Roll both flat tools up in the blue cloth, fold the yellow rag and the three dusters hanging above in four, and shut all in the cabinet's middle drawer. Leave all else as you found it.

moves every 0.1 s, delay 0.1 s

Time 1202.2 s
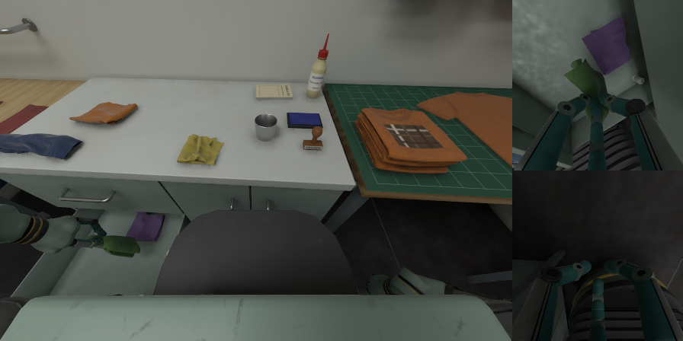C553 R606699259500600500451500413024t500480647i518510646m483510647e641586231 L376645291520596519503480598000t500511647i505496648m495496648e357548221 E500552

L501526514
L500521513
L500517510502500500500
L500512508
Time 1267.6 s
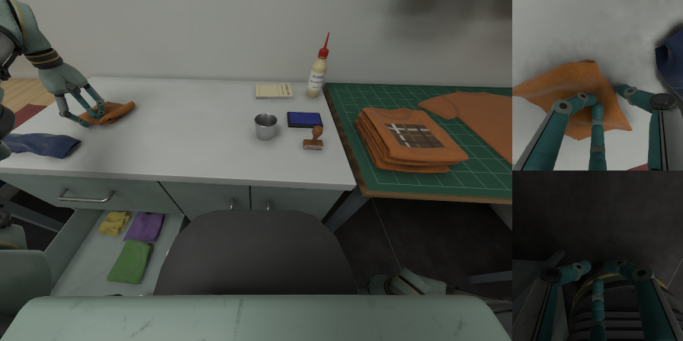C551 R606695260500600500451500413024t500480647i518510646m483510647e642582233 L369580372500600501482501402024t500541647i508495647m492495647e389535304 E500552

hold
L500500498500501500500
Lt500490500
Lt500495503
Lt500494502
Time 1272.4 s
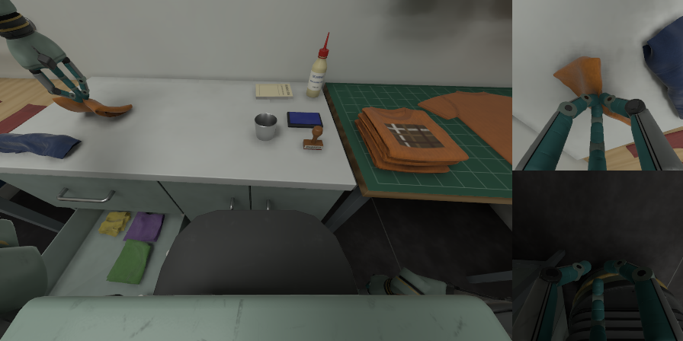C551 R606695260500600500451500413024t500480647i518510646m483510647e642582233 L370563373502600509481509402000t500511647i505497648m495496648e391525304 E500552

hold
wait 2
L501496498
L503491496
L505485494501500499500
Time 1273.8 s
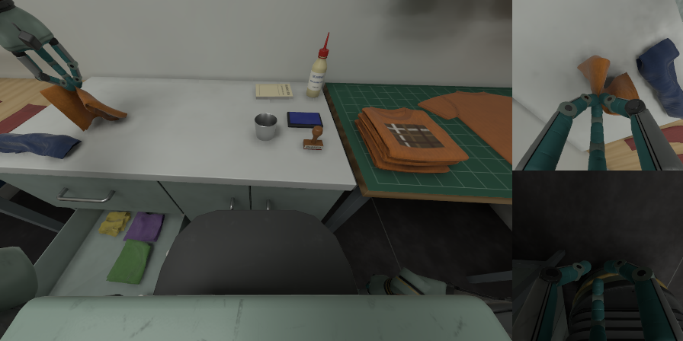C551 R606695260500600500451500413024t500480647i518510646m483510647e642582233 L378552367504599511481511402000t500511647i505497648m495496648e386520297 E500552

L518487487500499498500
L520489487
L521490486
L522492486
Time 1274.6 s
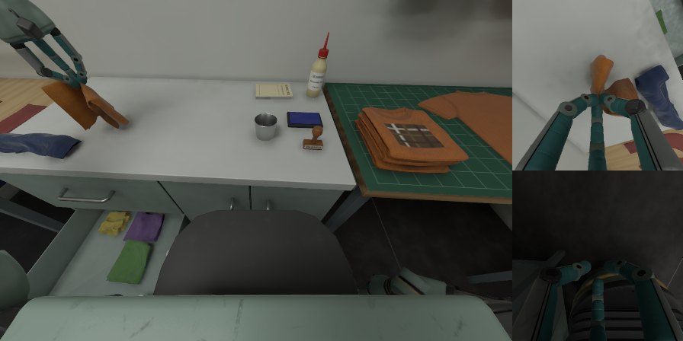C551 R606695260500600500451500413024t500480647i518510646m483510647e641582233 L390547361506599512483513402000t500511647i505497648m495496648e380520290 E500552

hold
hold
hold
hold
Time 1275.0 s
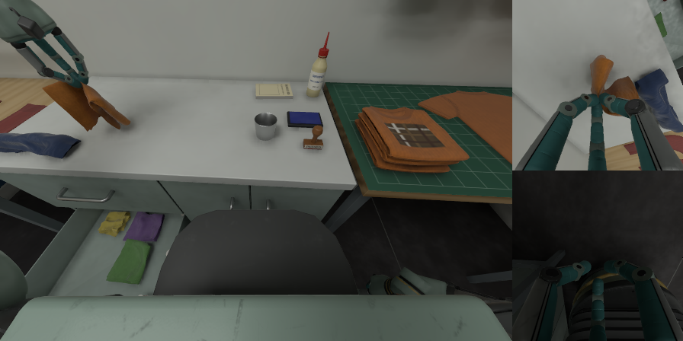C551 R606694260500600500451500413024t500480647i518510646m483510647e642581233 L391546360506599512484513402000t500511647i505497648m495496648e380519290 E500552

hold
hold
hold
hold
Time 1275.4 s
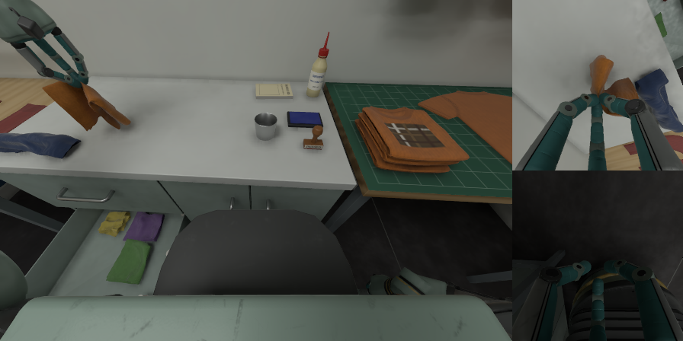C551 R606694260500600500451500413024t500480647i518510646m483510647e642581233 L391546360506599512484513402000t500511647i505497648m495496648e380519290 E500552

hold
hold
hold
hold
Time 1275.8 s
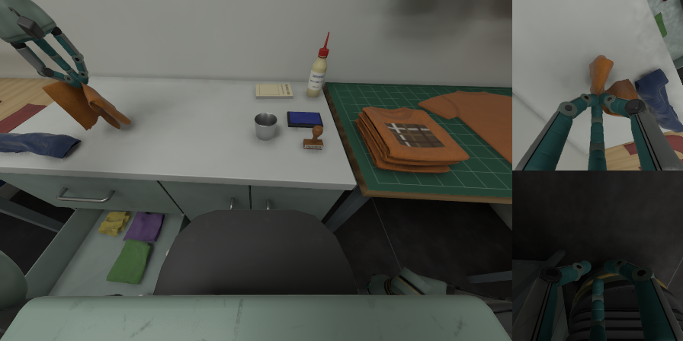C551 R606694260500600500451500413024t500480647i518510646m483510647e642581233 L391546360506599512484513402000t500511647i505497648m495496648e380519290 E500552

hold
hold
hold
hold
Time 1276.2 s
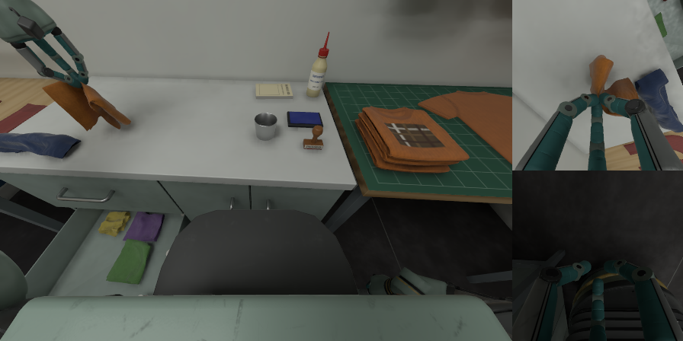C551 R606694260500600500451500413024t500480647i518510646m483510647e642581233 L391546360506599512484513402000t500511647i505497648m495496648e380519290 E500552

hold
hold
hold
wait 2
L501498497
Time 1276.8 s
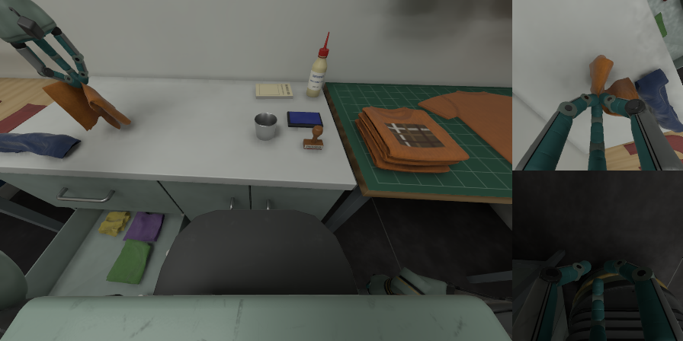C551 R606694260500600500451500413024t500480647i518510646m483510647e642581233 L391546360506599512484513402000t500511647i505497648m495496648e380519290 E500552

L503498495
L506497490
L509496486
L513495481500499500500
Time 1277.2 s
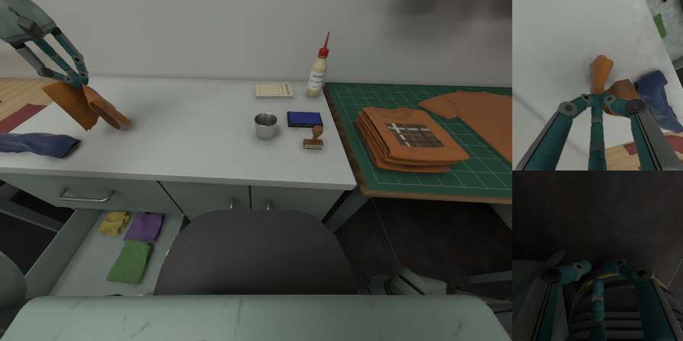C551 R606694260500600500451500413024t500480647i518510646m483510647e642581233 L392546358506599512484513402000t500511647i505497648m495496648e379519288 E500552

L516495477
L518495472499499499500
L519496468499499499500
L519496464
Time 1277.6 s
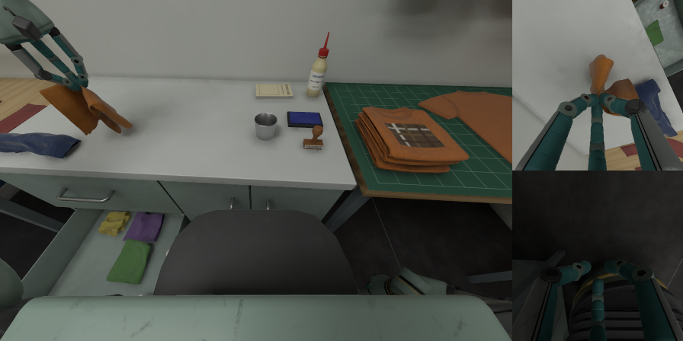C551 R606694260500600500451500413024t500480647i518510646m483510647e642581233 L397545351506599512485513402000t500511647i505497648m495496648e375520284 E500552

L520497461500498499500
L519498458500498498500
L518498456
L516500452
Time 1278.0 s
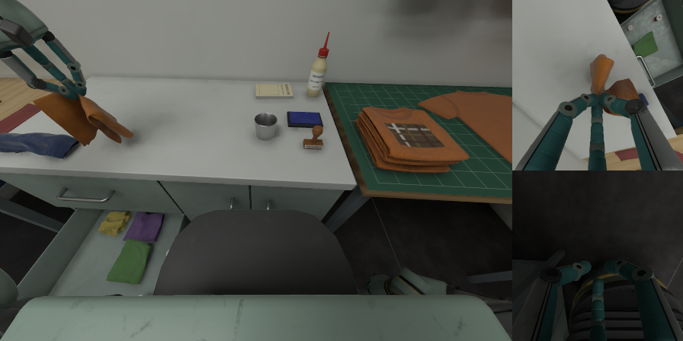C551 R606694260500600500451500413024t500480647i518510646m483510647e642581233 L404544339507599513487514402000t500511647i505497648m495496648e370523278 E500552

L515502449500500498500
L515504446500500497500
L514505445
L513507446500500497500
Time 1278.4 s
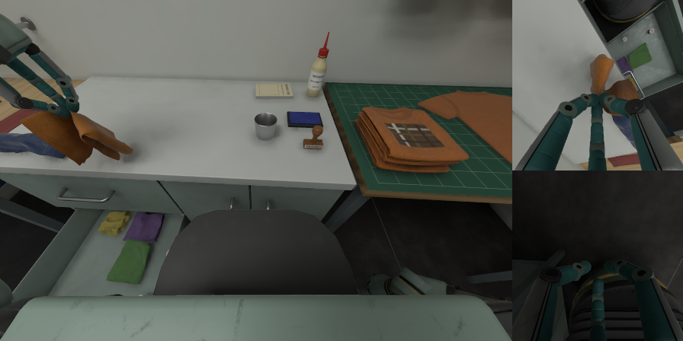C551 R606694260500600500451500413024t500480647i518510646m483510647e642581233 L409545323509599513487514402000t500511647i505497648m495496648e365527270 E500552

L512508448
L510510451500500497500
L507511456
L504512462499501497500
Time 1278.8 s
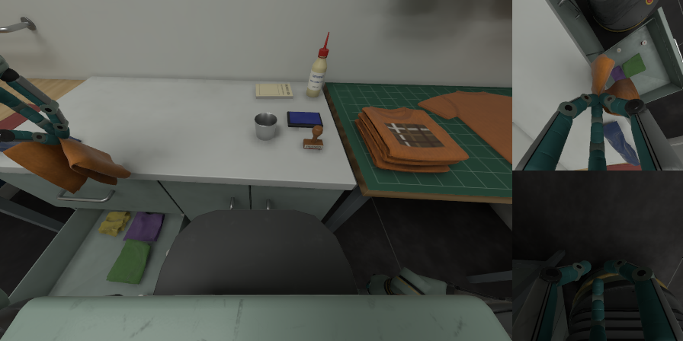C551 R606694261500600500451500413024t500480647i518510646m483510647e642581233 L413548307512598514488516402000t500511647i505497648m495496648e361532262 E500552

L501514469e492517483
L497519475e492523484
L494523480500500499500e493526485
L492524484e493525482
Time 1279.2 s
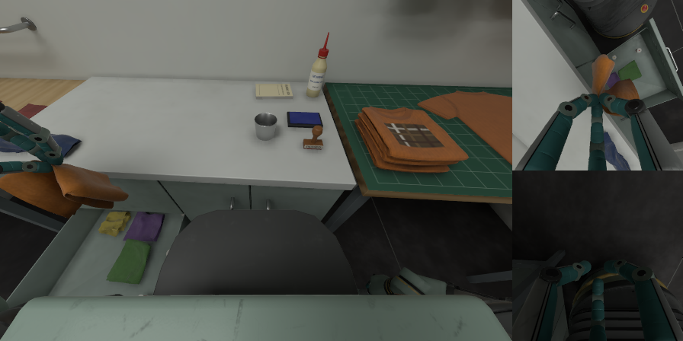C551 R606695261500600500451500413024t500480647i518510646m483510647e642582233 L414554297514598513487515402000t500511647i505497648m495496648e359539257 E500552

L492523488e494520482
L492521491e495515481
L493520493e495513482
Re500500500 L493517494e497511483
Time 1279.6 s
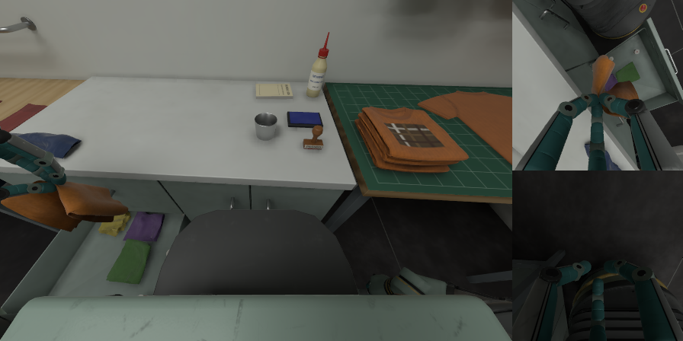C551 R606694261500600500451500413024t500480647i518510646m483510647e642581233 L411561294515598514488516402000t500511647i505497648m495496648e357545250 E500552

L494514495e497508486
L495511496e498506488
Re499501497 L496510497e499507492
Re499501496 L496509497e499510496
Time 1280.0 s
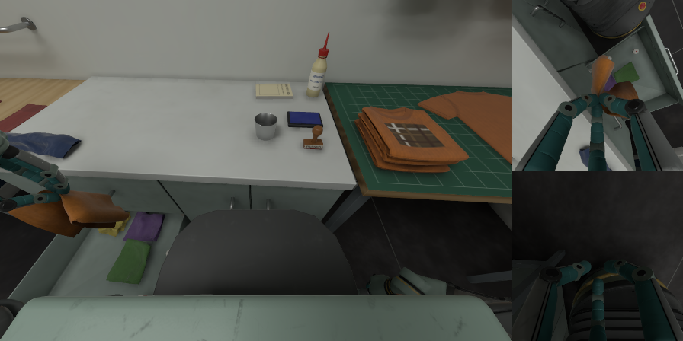C551 R606694261500600500451500413024t500480647i518510646m483510647e642581233 L410566292515598514488515402000t500511647i505497648m495496648e356547246 E500552

Re499500496 L496510497e500514497
Re499501499 L495513497e500518498
L494513496e501523500
L494511496e501524502
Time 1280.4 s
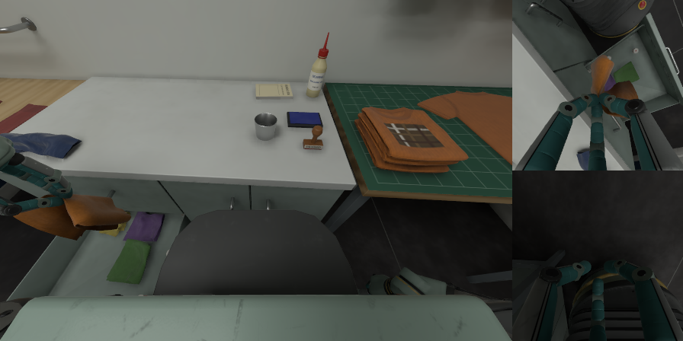C551 R606695261500600500451500413024t500480647i518510646m483510647e641582233 L408570292515598513488515402000t500511647i505497648m495496648e356553245 E500552

L493515495e502528500
L490523495
L487531493
L483538492500501500500
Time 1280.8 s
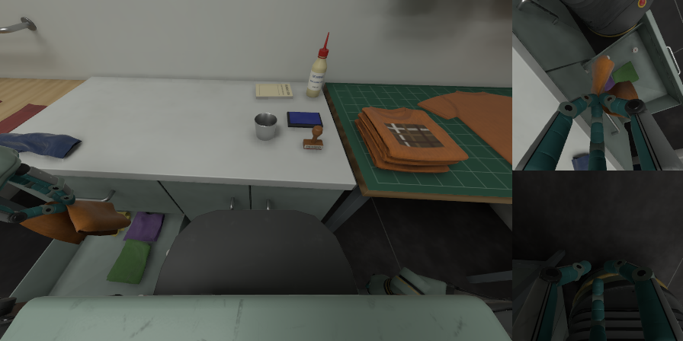C551 R606695261500600500451500413024t500480647i518510646m483510647e641582233 L406574291515598514488516402000t500511647i505497648m495496648e357560245 E500552

L480543490
L477544489500500499500e509536458
L476543489e509528452
L474540488e509519450
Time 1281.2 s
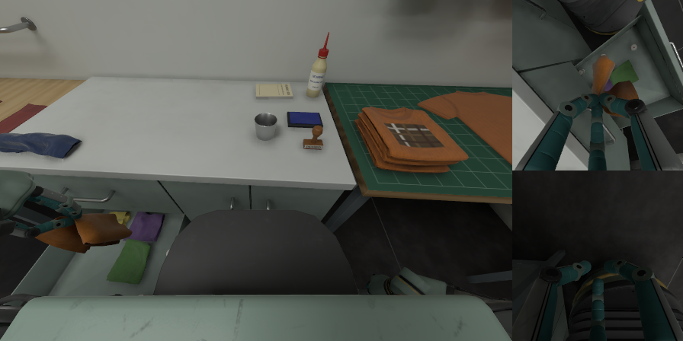C551 R606695261500600500451500413024t500480647i518510646m483510647e641582233 L399590288517598514487516402000t500511647i505497648m495496648e360576232 E500552

L473538488500499500500e510514452
L472537489500499500500e510511455
L470535490500498500500e510507459
L468534491500498500500e511508465
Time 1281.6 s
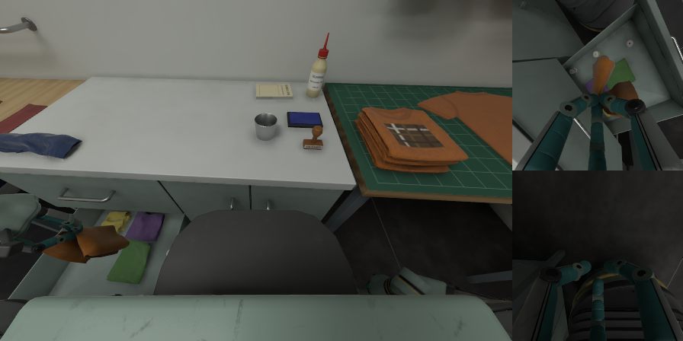C551 R606695261500600500451500413024t500480647i518510646m483510647e641582233 L390603284517598514488516402000t500511647i505497648m495496648e363581217 E500552

L466533491500498500500e511508469
L465533491500498500500
L464532490
L464532490501498500500
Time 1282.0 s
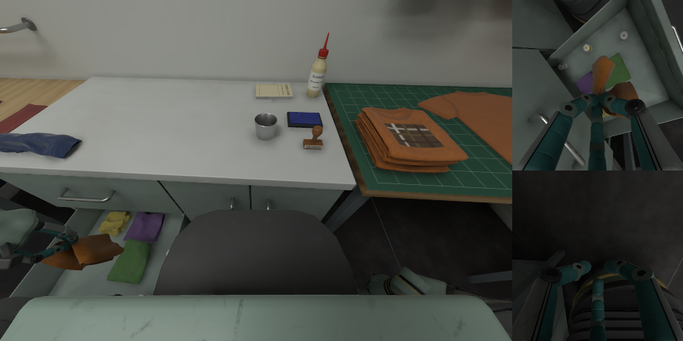C551 R606695261500600500451500413024t500480647i518510646m483510647e641582233 L379614282517598514491516402000t500511647i505497648m495496648e367583208 E500552

L464531489501498499500
L464531488
L465530487500498500500
L466530487
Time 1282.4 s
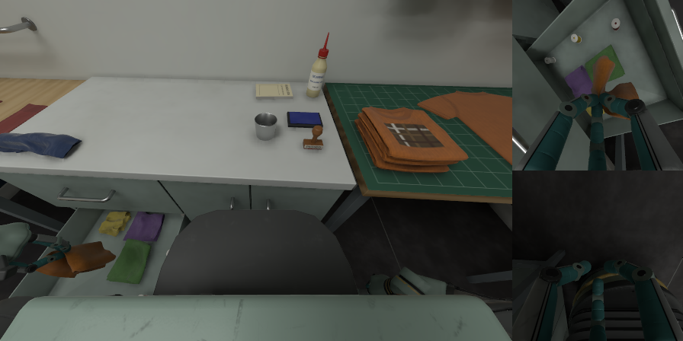C551 R606695261500600500451500413024t500480647i518510646m483510647e641582233 L369623279518597515492516402000t500511647i505497648m495496648e370586204 E500552

L467529486499498502500
L467528484
L468527483499499502500
L470526483499499502500
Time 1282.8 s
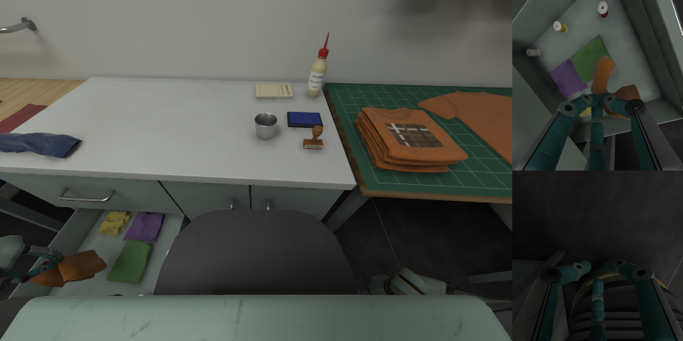C551 R606695261500600500451500413024t500480647i518510646m483510647e642582233 L357634273517598514494515401000t500511647i505497648m495496648e372588201 E500552

L471524483499499502500
L473522484499499502500
L475520484499499502500
L478518486499499502500
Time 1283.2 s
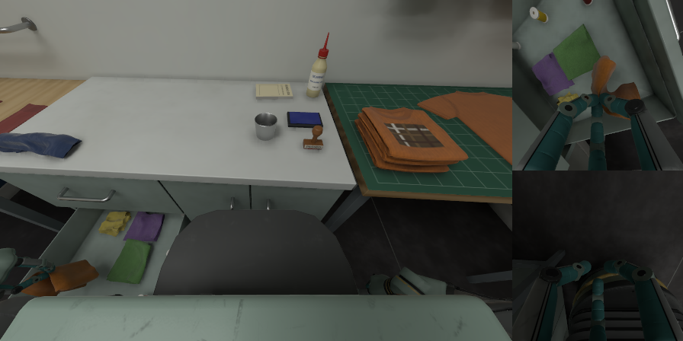C551 R606695261500600500451500413024t500480647i518510646m483510647e642582233 L347642268515598513495514401000t500511647i505497648m495496648e373589200 E500552

L481516487
L483513489499499502500
L486510490
L489507492
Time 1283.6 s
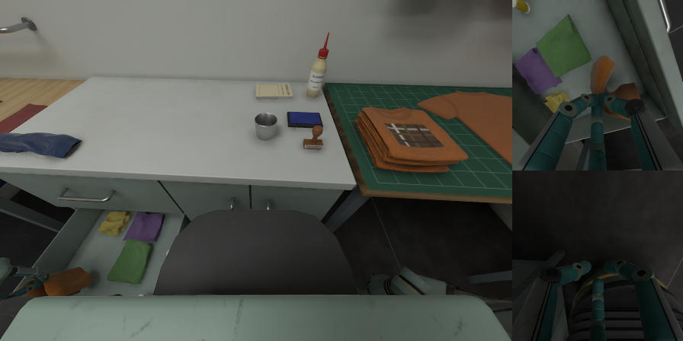C551 R606695261500600500451500413024t500480647i518510646m483510647e642582233 L341648264513598512495513401000t500511647i505497648m495496648e374590200 E500552

L493505494
L496503496
L498501498
hold
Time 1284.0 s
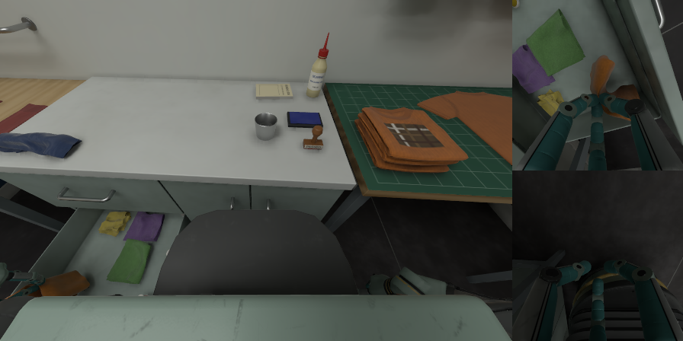C551 R606695261500600500451500413024t500480647i518510646m483510647e642582233 L339650262513599511495512401000t500511647i505497648m495496648e374590200 E500552

hold
hold
hold
L500498500
